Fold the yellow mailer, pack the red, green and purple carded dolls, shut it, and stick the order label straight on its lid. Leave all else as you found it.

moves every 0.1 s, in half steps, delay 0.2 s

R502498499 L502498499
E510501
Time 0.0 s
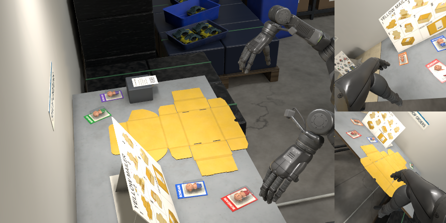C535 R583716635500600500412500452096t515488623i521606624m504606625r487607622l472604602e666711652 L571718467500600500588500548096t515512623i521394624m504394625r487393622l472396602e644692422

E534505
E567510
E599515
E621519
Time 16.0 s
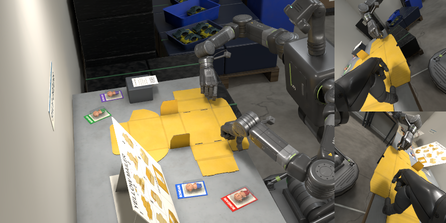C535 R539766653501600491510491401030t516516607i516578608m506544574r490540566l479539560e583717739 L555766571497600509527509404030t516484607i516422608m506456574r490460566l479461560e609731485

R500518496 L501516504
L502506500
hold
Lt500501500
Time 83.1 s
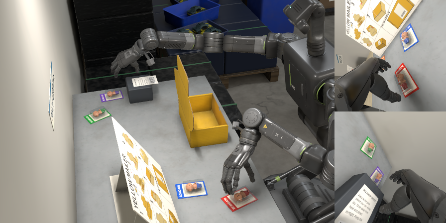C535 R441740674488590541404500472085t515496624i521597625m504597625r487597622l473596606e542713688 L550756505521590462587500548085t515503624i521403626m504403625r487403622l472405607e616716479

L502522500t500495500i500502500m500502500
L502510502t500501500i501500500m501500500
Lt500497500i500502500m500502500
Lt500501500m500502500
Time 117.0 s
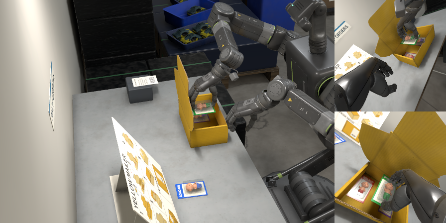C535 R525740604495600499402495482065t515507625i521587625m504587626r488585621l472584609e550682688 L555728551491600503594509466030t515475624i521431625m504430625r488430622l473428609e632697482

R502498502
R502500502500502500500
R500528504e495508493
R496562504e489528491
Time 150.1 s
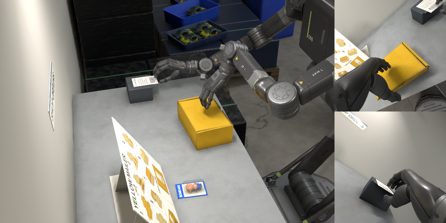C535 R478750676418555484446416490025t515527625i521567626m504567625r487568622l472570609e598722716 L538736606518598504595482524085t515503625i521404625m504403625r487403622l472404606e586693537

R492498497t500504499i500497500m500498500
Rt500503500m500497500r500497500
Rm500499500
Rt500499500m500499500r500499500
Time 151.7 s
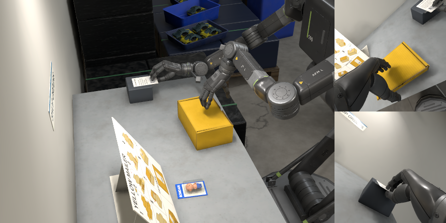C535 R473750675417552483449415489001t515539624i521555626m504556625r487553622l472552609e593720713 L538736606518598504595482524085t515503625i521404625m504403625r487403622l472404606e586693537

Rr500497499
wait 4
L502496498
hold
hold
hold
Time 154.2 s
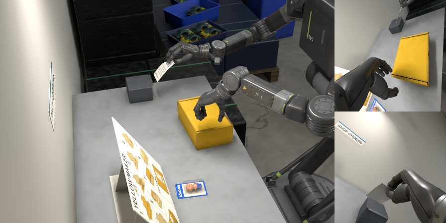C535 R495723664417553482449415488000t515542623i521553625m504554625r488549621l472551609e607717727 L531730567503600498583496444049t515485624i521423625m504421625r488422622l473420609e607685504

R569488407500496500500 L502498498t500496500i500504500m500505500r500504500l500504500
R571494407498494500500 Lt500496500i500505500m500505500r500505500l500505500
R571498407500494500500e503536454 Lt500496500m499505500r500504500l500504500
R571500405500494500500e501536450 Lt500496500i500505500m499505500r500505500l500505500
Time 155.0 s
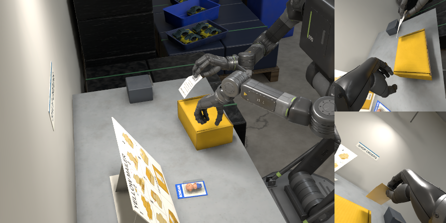C535 R522719625418553477449415486000t515542623i521553625m504554625r488549621l472551609e607729712 L530730564502600498578497438028t515476624i521434625m504434625r488433622l473432609e609685502

R528502431500498500500 Lt500496500
Lt499498500
Lt500496499i500503499m500501499
Lt500499500i501500500m501500500
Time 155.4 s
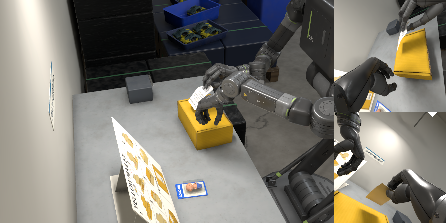C535 R530720607419553476449415485000t515542623i521553625m504554625r488549621l472551609e607736696 L530730563502600498578497438019t516471624i521437625m504438625r488437622l473435609e609685502

Lt500498500i500501500
Lt500494499i500502500m500501500
Lt501490497i500505498m500503499
R500500504 L502500502t500501500i500499500m499500500
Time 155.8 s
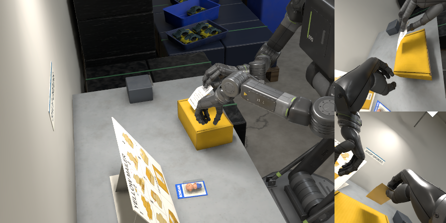C535 R530720608419553476449415485000t515542623i521553625m504554625r488549621l472551609e607736696 L530730564502600498578497438016t515469624i521438625m505438625r488437622l473435609e609685502

L502500504
Lt499506502m500498501
Rt501506498
hold
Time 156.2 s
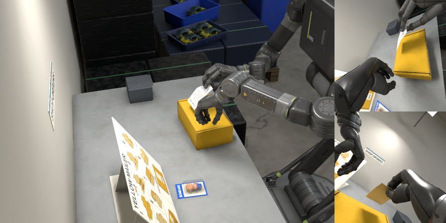C535 R529721608419553476449415485000t515542623i521553625m504554625r488549621l472551609e607735696 L530730564502600498578497438014t515467624i521439625m504439625r488437622l473435609e609685502

hold
R492526499500502500500 L491502523500508500500
R484552496502504500500 L483508546500514500500
R486554498 L478510558500518500500
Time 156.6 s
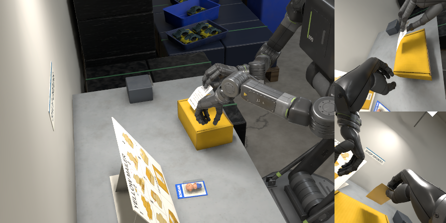C535 R529721608419553476449415485000t515541623i521553625m504553625r488549621l472551609e607735696 L530730564502600498578497438016t515469624i521438625m504438625r488437622l473435609e609685502

R496536502 L476510558500518500500
R504522502 L478510556500516500500
R508514503 L480512556500516500500
R511512505 L480512556500516500500
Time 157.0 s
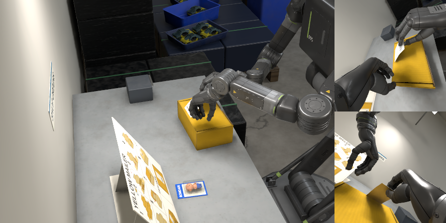C535 R527731608418553478449415485000t515541623i521553625m504553625r488549621l472551609e610737695 L525733575502600498570497429016t515469624i521438625m504438625r488437622l473435609e602687509

R515516506 L478512556500516502500
R517522506e511500509 L480514554500512502500
R517526506 L480516554500510500500
R515528506 L482520554500506500500
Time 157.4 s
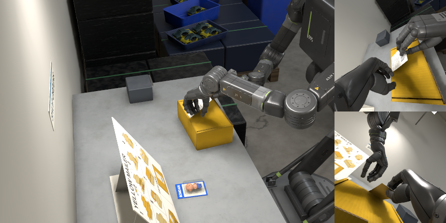C535 R529734608419553477449415485000t515541623i521553625m504553625r488549621l472551609e612738696 L520736587501600497562497421016t515469624i521438625m504438625r488437622l473435609e594689519

R516528504 L482522554
R514528504 L482522552
R510524503 L483520548e479502544
R506514501 L488520535
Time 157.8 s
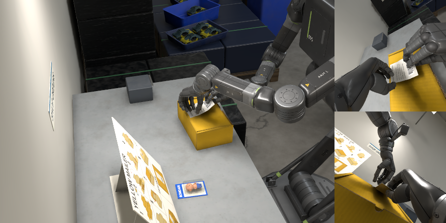C535 R532741609418553478449415485000t515541623i521553625m504553625r488549621l472551609e615738697 L516740598502600497559497419016t515469624i521438625m504438625r488437622l473435609e589691529

L496516518
L501512506
L504508500
R502498500 L504506498500502500500
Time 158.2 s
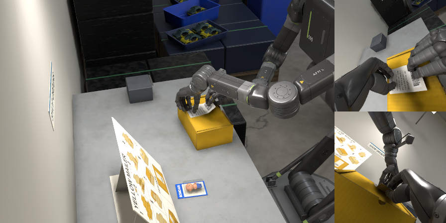C535 R533743610418553478449415485000t516541623i521553625m504553625r488549621l472551609e616738697 L513744604501600497559497419016t515469624i521439625m504438625r488437622l473435609e586692536

Rt500505499i499496499 L508504501
Rt500502500i500499500m500499500 L522496504500504500500i500499501m500498501
R500496500t500499500i500501500m500501500r500501500 L537490508500506500500i500498501
R500494500i500501500m500502500r500501500l500502500 L547492511500508500500
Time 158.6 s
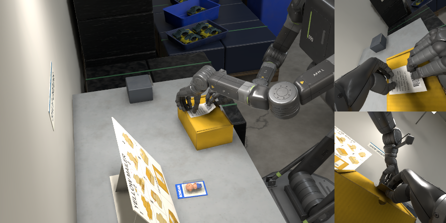C535 R533743610418553478449415485000t515541624i521553625m504553625r488550621l472551609e616738697 L514745604501600498558498419015t515469624i521439625m504439625r488437622l473435609e586692536

R502492500t500501500i500499500m500499500r500499500l500499500 L543500513498508500500i500500499
R502492500t500500499i500500499m500499500r500501500l500501500 L527508509i500501500
Rt500497500i500503500m500503500r500503500l500503500 L512510503
R500494500t500490500i500511500m500509500r500511500l501509500 L504512498m500501499
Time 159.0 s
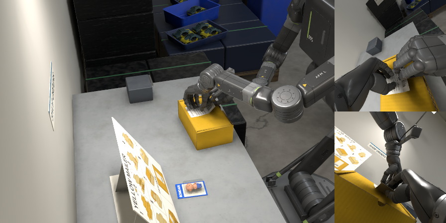C535 R533742610418553478449415485000t515540624i521554625m504554625r488550621l472552609e616738697 L522744607500600497554497416017t515469624i521438625m504437626r488437622l473435609e588693532

R502494500t499489500m500510500r500509499l499511500 L502514498500500498500
R502494500t499490499r500510500l500507500 Li501498500
Rt499493499r500506501l500508500
Rt499496500l500505500 Li501497501m500499501
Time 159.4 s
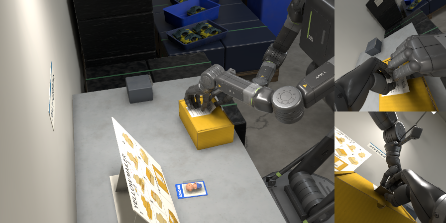C535 R533742610418553478449415485019t516529624i521563625m504563625r488560621l473561609e616738697 L522745607500600498554498416015t515469624i521440625m504438625r488437622l473435609e588694532

Rt499498500 L504510496i500497501
Rt499500500 Li500496501
R506498501t499501500
R510498503t499501501
R514498504t499502501 Li500496501
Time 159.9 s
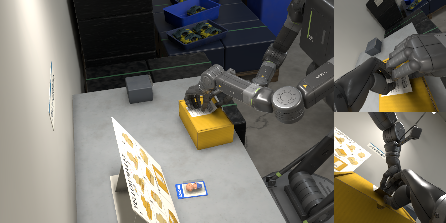C535 R533742610418553478449415485024t516525624i521564625m504564625r488564622l473567609e616738697 L522745607500600498554498416015t515469624i521439625m504438625r488437622l473435609e588694532

R517498506
R521496506500498500500t498502500 Li500495501
R525496507500496502500t498502500 Lm499498502
R527494509500496500500 Li500495502m499497502
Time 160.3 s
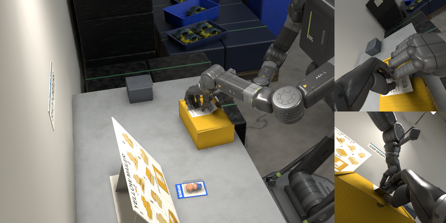C535 R534742610418553478449415485023t515527625i521564625m504564625r488564622l472567609e617738698 L523745608501600498553498415015t515469624i521439625m504439625r488437622l473435609e588694532

R525494511500496500500t501502499
R524492519500494500500e506488535 L506504497498502500500
R527488529500494500500t501501500e507482547 L520492502498504500500i500495501m500497502
R519482546500494500500t501497500i500503500m500503500r500503500l500503500 L539488510498508498500t500503500i500493501m500495501r500498500l500498500
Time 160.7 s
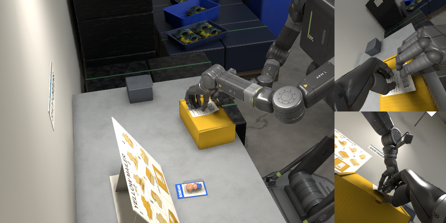C535 R540741612419553475450415484021t514529625i521564625m504564625r488564622l472567609e620738702 L523745608500600498553498415015t515469624i521438625m504439625r488437622l473435609e588694532

R507472561500494500500 L558490520500510498500i500497500
R496466574500494500500t500494500i500505500m500506500r500506500l500505500 L556498518500510500500t500505500i500499499m500496499r500496500l499496500
R488466573500494500500i500504500l500504500 L533506508t500503500m500499499
R480468572500494500500t500495500i500505500m500505500r500505500l500505500 L510510501
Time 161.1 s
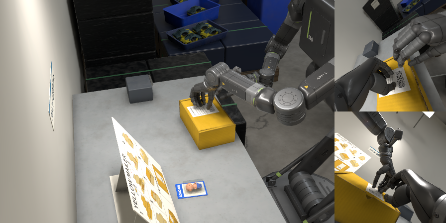C535 R543737621420553472450415481024t515528624i521566625m504566625r488567622l473569609e621733714 L530743609501600497549497413023t515471624i521432627m504434627r488436622l473433609e590694530

R472468569t500495500i500505500m500504500r500505500l500505500e488438569 L500512498r500499500l500499500
R468470569500496500500t500495500i500505500m500504500r500505500l500505500e485436563 L496510498t500502500i500498500m500498500r500497500l500497500
R465468567t500494500i500506500m500506500r500506500l500506500e488436557 L494506495
R463470566500496500500i500504500 L481504490500496500500t500505500i500494500m500494500r500496500l500496500
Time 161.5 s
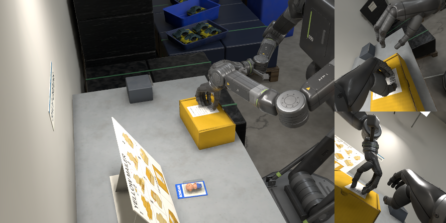C535 R539731636421553469451415479035t515522624i521572625m504572625r488573622l473575609e620721729 L534745611500600497547498412026t515473624i521433625m504433625r488433622l472431609e591695529

R461468566500496500500t500493500i500506500m500507500r500506500l500506500 L464502484498492500500m501493500r500497500l500497500
R461470566502496500500t500496500i500504500m500504500r500504500l500503500 L446502480498490500500t500505500i500492500m501491500r500496500l500496500
R461470566t500493500i500507500m500507500r500507500l500506500 L436500477500488500500i500492501m500492501r500497500l500497500e481486522
R470476551500498500500 L430500476500486500500m500494501
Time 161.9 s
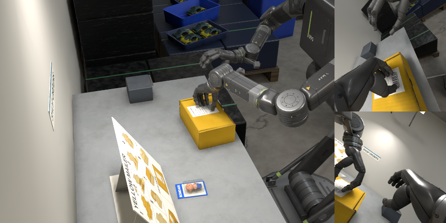C535 R532725650422553466452415478048t515516624i521578625m504579625r488579622l473581609e618708740 L531745610501600498549498413033t515477624i521430625m504430625r488429622l472427609e591695530

L430500474500486500500i499495501r500499500l500499500
R498496504l500501500 L451480472498488500500t500505500i499493500m500493501r500496500l500496500
Rl500501500 L481440470498490500500r500496500l500496500
L513416455500488502500t500506500r500494500l500494500
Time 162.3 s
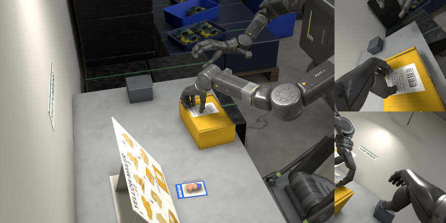C535 R526720660423553465452415477061t515509624i521585625m504585625r488585622l473587609e618698746 L517744606501600498556498417042t515480624i521423626m505423625r488426622l472424609e587693535

L544428430500482502500t500504500i500499500m499500500r500495500
L560450412500476500500t500506500i500498500m499498500r500494500l501497500e549476403
L565458404500474498500l500497500
L563458404500476498500t501505500i500497500m500497500r500495500l500494500
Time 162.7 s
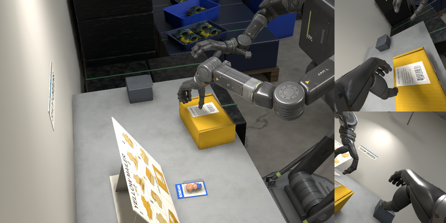C535 R526720660423553465452415477061t515509624i521585625m504585625r488586622l473588609e618698746 L518732597501600497564498423054t514486624i521417625m504417626r488420622l472417609e589687526

L562458408500476500500t501504500i500497500m500497500r500496500l500497501
L563460406500476500500t500505500i500496500m500496500r500496500l500498500
L563460406500476498500t500505500i500495500m500495500r500495500l500496499
L550468425500480498500
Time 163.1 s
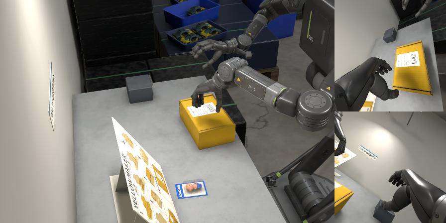C535 R526720660423553465452415477061t515509624i521585625m504585625r488586622l473588609e618698746 L531724577501600498577498436063t515492624i521414626m504414626r487414622l473411609e603683507

L526484463
L507496491
hold
hold
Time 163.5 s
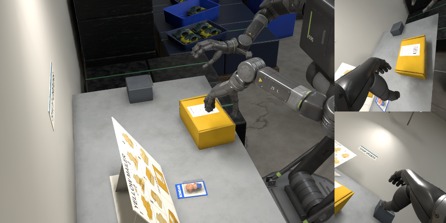C535 R526720660423553465452415477061t515509624i521585625m504585625r488586622l473588609e618698746 L541718563501600498585498447072t515496624i521410626m504410626r487409622l473409609e615680496

L500498500500500500500
hold
R502498496
hold
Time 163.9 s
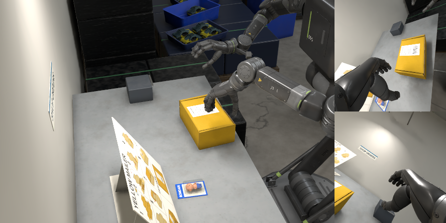C535 R526720660423553465452415477061t515509624i521585625m504585625r488586622l473588609e618698746 L541718563502600498584497446072t515496624i521410626m504410626r487409622l473409608e615680496

hold
hold
hold
hold
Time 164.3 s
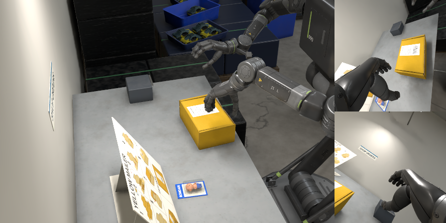C535 R526720660423553465452415477061t515509624i521585625m504585625r488586622l473588609e618698746 L541718563502600498584497446072t515496624i521410626m504410626r487409622l473409608e615679496

hold
hold
hold
hold
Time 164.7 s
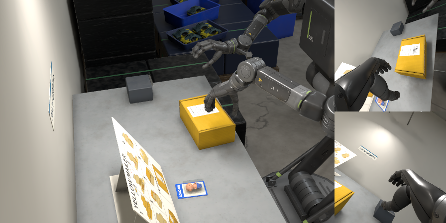C535 R526720660423553465452415477061t515509624i521585625m504585625r488586622l473588609e618698746 L541718563502600498584497446072t515496624i521410626m504410626r487409622l473409608e615679496

R500498498
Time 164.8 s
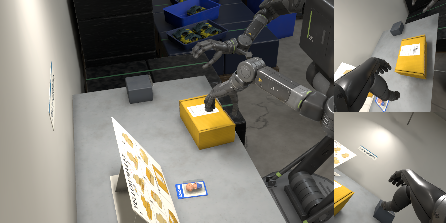C535 R526720660423553465452415477061t515509624i521585625m504585625r488586622l473588609e618698746 L541718563502600498584497446072t515496624i521410626m504410626r487409622l473409608e615679496

done
